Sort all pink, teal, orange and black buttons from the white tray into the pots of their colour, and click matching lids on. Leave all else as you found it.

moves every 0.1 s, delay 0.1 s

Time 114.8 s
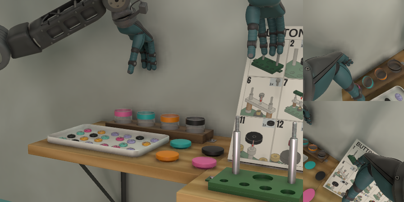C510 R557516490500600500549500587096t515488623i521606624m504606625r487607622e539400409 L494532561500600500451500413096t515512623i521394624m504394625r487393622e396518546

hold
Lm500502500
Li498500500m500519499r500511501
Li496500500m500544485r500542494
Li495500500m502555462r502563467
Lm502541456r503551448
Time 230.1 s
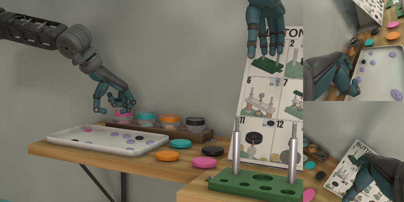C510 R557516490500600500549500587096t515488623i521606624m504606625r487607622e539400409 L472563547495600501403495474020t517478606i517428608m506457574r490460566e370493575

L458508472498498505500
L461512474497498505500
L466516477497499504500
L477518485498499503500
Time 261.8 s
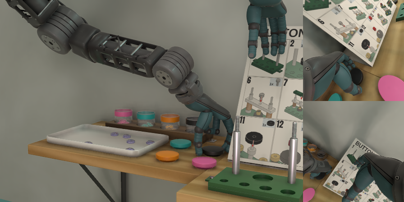C510 R557516488500600500550500587096t515488623i521606624m504606625r487607622e538403405 L538575511500600500410500456061t515492625i524416625m506416625r490460566e441507551

Lt500497500i500505500m500505500
Lt500497500i500505500m500505500
Li500505500m500505500
Lt500497500i500505500m500505500
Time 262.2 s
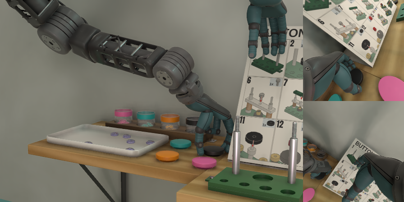C510 R557516488500600500550500587096t515488623i521606624m504606625r487607622e538403405 L538575511500600500410500456054t515490625i524419626m506422625r490460566e441507551

Lt500496500i500505500m500505500
Li500505500m500505500
Lt500501500i500505500m501500500
L498502500i500506500
L498497499i500506500
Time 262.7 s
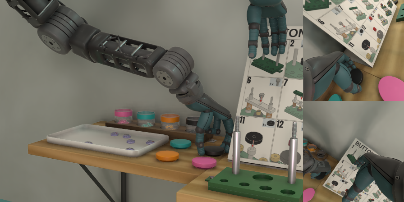C510 R557516488500600500550500587096t515488623i521606624m504606625r487607622e538403405 L538575511500600500410500456050t515489625i524423626m506426625r490460566e441507551

L498490499i500506500
L500480500t500498500i500501500
L501473501t501481498i499507498m499508498r500500498
L500471500t502465493i498515496m499515495r500500497
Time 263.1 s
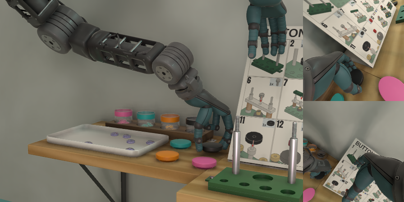C510 R557516488500600500550500587096t515488623i521606624m504606625r487607622e538403405 L537572510500600500410500456050t515491625i524427626m507425625r490460566e441506552

L500474500t504456487i497522494m499520493e504492509
L500484500i497522494r500500497
Lt504457486i497525493m499522492r500500497
hold
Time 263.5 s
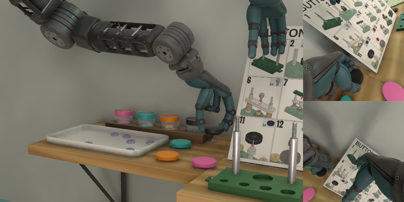C510 R557516488500600500550500587096t515488623i521606624m504606625r487607622e538403405 L538561511500600500410500456044t515486624i524427625m506427625r490460563e442503555

L500500500t503464490i497521494m500518494r500500497
L500498501t503469492i497518495m501515495
L499493505500502500500r500499497
L498488512500505500500
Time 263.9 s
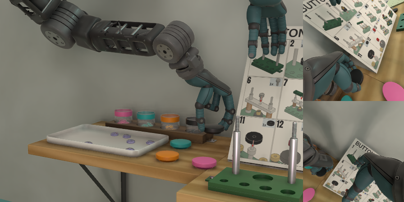C510 R557516488500600500550500587096t515488623i521606624m504606625r487607622e538402405 L537560511499600500410500456044t515487625i524428626m506428625r490460559e442503555

L496485526500510500500
L494486538500514500500r500499498
L492489546500516500500t503465492i498519495m500516495
L492493547500518500500t502468493i498518496m500515496r500499499e476481539
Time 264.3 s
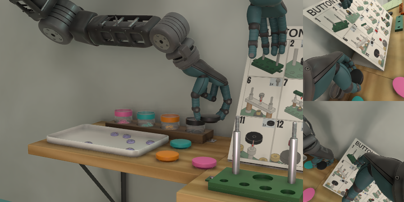C510 R557516488500600500550500587096t515488623i521606624m504606625r487607622e538403405 L536555520500600500405500468044t515487624i524428625m506428625r490459557e438500565

L492496547499518500500m500515495r500499500
L493498546499516500500t503463491i497520495m499517494
L493501536500511500500t503465492i498519495m499516494
L495503524500507500500t504461489i497520494m499518493
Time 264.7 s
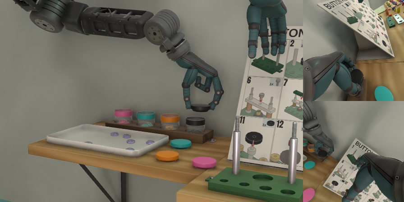C510 R557516488500600500550500587096t515488623i521606624m504606625r487607622e538403405 L533553539500600500400500492044t514487624i524428626m506428625r490457556e428493579

L498503512t503465492i498518495m500516495
Lt503467492m500515495
Li498517495
hold
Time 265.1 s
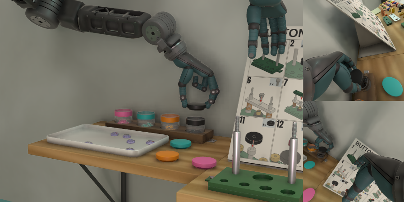C510 R557516488500600500550500587096t515488623i521606624m504606625r487607622e538403405 L531554546500600500400500499044t514487624i525428626m506428625r490457556e425491582

hold
L499508499
L498516498
L498517498
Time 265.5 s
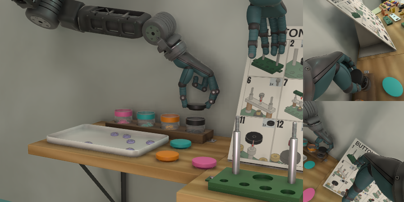C510 R557516488500600500550500587096t515488623i521606624m504606625r487607622e538403405 L531555546500600500400500499044t514487624i525428626m506428625r490457556e425492582

L499512499
L500508500
L500507500
L500506500
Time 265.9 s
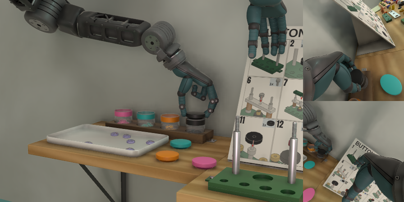C510 R557516488500600500550500587096t515488623i521606624m504606625r487607622e538403405 L531560546500600500400500498044t514487624i525428626m506428625r490457556e424494581

L500506500t503475495i498513497m500511496
L499505500t501491499i499504499m500504499
L498503500t500501500i500498500m500498500
L498500500t500502500i500496500m500496501
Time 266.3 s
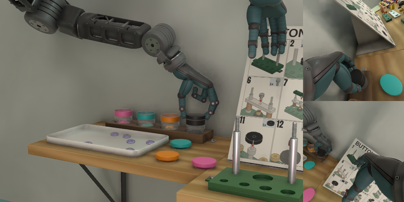C510 R557516488500600500550500587096t515488623i521606624m504606625r487607622e538403405 L531561545500600500400500499045t515489624i525429625m506429625r490457556e424495580

L499498500t500504500i500495500m500494501
L500492500t500507500i500487500m500487500r500502504e502494504
L500487500t501491500i499506500m500505500r500503510
L500487501t501485500i499512500m500512500
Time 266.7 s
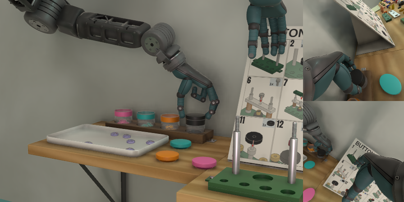C510 R557516488500600500550500587096t515488623i521606624m504606625r487607622e538403405 L531560545500600500400500499057t514493624i525421626m506421626r490458557e424494581

L500491500t500486500i499513500m500513500
L501495500t500488500i500506500m500508500
Lt500490500i500506500m500506500
L500500500t500493500i500503500m500502500
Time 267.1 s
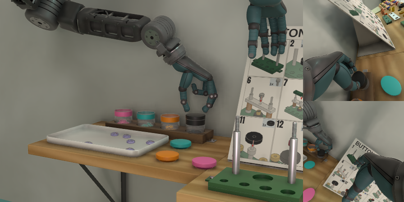C510 R557516488500600500550500587096t515488623i521606624m504606625r487607622e538402405 L531556545500600500400500498031t515478624i524432626m506432626r490460566e424492582

Lt501492498i499508498m500507498r500500499
L499502500t500497500i500502500m500502500r500499500
L500502500t501489497i499506498m500506497r500500499
L500503500t499500501i500498501m500499501r500500501
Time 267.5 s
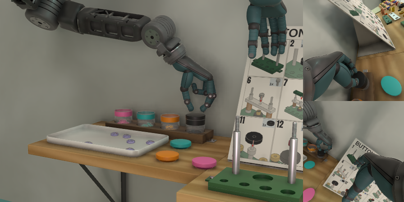C510 R557516488500600500550500587096t515488623i521606624m504606625r487607622e538403405 L531556545500600500400500499015t516469624i523439625m506439625r490460565e424492582

hold
L500503500i501497501m500497501
L500504500
L500506500
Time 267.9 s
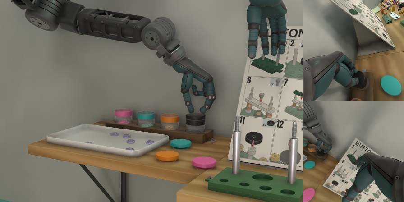C510 R557516488500600500550500587096t515488623i521606624m504606625r487607622e538403405 L531557545500600500400500499015t515468624i523438626m506438626r490460566e424493582

L500506500
hold
L499506500
hold
Li500499500
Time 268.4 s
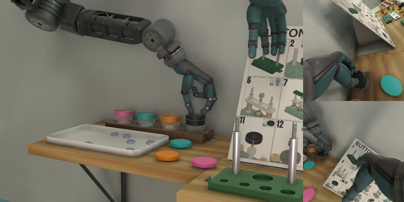C510 R557516488500600500550500587096t515488623i521606624m504606625r487607622e538403405 L531558545500600500400500499017t515470625i524438625m506437625r490460566e425493581

Lt500498499
L498510499
L497514498
L496518497
L495521497t501491498i500502499m500503499r500500498
L495522497t502482495i499506498m500507497r500500497
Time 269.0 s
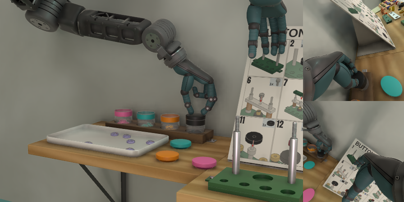C510 R557516489500600500550500587096t515488623i521606624m504606625r487607622e538403405 L531558545500600500400500499018t514471624i523439625m506438625r490460566e425493581

L494522497t504473491i498510497m499511496
Lt505469488i498511496m499510495r500500497
L497521499t506472490m500506497r500500497
L500518499t505481495i500501500m501500500r500500497
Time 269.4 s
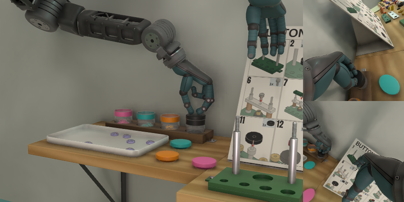C510 R557516489500600500550500587096t515488623i521606624m504606625r487607622e538403405 L530559545498600500400498499001t512464621i522448622m505448621r490460563e425493581

L500507501t502514506i502487505m501489505r500500504
L498498501t502524507i502482505m500484505
L496491495t503541505i502476504m501475504
L492487485t503550499i502467502m500469502e498496503
